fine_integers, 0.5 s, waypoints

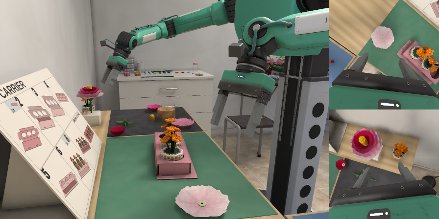R 687 -313 165, 50 14 -85, 26 -96 0, 76. L 496 380 160, 39 12 -91, 30 -95 0, 86. Base. Camera 816 843 346, -32 -91 -27, -94 33 0
68653,-31333,16482,-29283,-3946,-8274,7624,49618,38035,16022,-29752,-4530,-6351,8598,0,0,0

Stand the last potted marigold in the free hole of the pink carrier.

71732,-36730,14513,-29399,-3111,-8530,7624,49639,37989,16032,-29749,-4531,-6354,8598,-5,-2,0
